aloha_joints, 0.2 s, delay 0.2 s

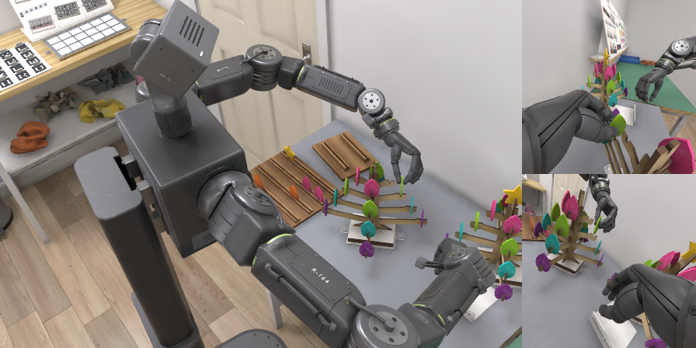R joints 47 82 -68 102 120 -39 -38, 448 -323 142, -10 27 -96, 78 62 10, 14, tips 10 28 104, 18 54 105, 4 54 105, -10 61 102, -23 63 92. L joints 80 16 -98 71 136 -36 -9, 519 -116 199, -51 -49 -71, -67 74 -3, 0, tips 12 -33 105, 18 -46 105, 4 -45 105, -11 -61 102, -23 -63 92. Torso joints 843. Base. Camera -123 -820 1139, 27 68 -69, 87 -48 -13
[1.395, 0.285, -1.717, 1.247, 2.373, -0.634, -0.148, 0.00, 0.012, -0.033, 0.105, 0.018, -0.046, 0.105, 0.004, -0.045, 0.105, -0.011, -0.061, 0.102, -0.023, -0.063, 0.092, 0.815, 1.425, -1.193, 1.783, 2.099, -0.673, -0.665, 0.18, 0.010, 0.028, 0.104, 0.018, 0.054, 0.105, 0.004, 0.054, 0.105, -0.010, 0.061, 0.102, -0.023, 0.063, 0.092, 0.843, 0.000, 0.000, 0.000]

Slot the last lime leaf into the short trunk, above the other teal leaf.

[1.381, 0.276, -1.707, 1.223, 2.376, -0.658, -0.170, 0.00, 0.013, -0.040, 0.103, 0.018, -0.043, 0.104, 0.004, -0.041, 0.103, -0.010, -0.062, 0.102, -0.023, -0.064, 0.092, 0.815, 1.425, -1.193, 1.782, 2.099, -0.674, -0.665, 0.17, 0.010, 0.027, 0.104, 0.018, 0.054, 0.105, 0.004, 0.055, 0.105, -0.010, 0.061, 0.102, -0.023, 0.063, 0.092, 0.843, 0.000, 0.000, 0.000]
